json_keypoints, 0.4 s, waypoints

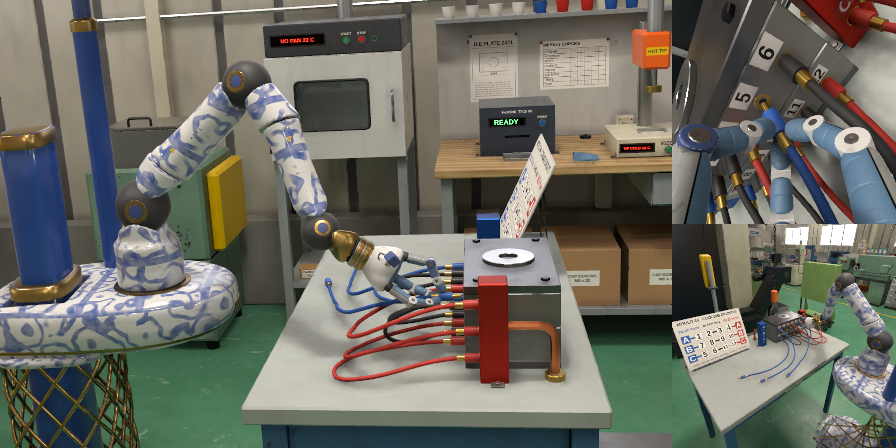R 642 -173 952, 84 -8 -53, -53 4 -85, 10, tips 0 -17 143, 10 4 144, -10 3 144. Base. Camera 535 -1761 1525, -4 97 -26, 100 3 -6
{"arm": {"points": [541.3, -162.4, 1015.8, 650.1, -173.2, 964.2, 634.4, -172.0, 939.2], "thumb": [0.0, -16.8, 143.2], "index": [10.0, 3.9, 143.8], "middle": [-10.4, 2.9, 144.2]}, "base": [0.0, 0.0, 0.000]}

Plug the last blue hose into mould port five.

{"arm": {"points": [552.6, -164.5, 1014.8, 659.1, -174.5, 959.4, 648.3, -173.6, 942.2], "thumb": [0.0, -4.8, 137.1], "index": [-11.0, -6.4, 129.5], "middle": [10.9, -6.2, 129.6]}, "base": [0.1, 0.4, 0.000]}
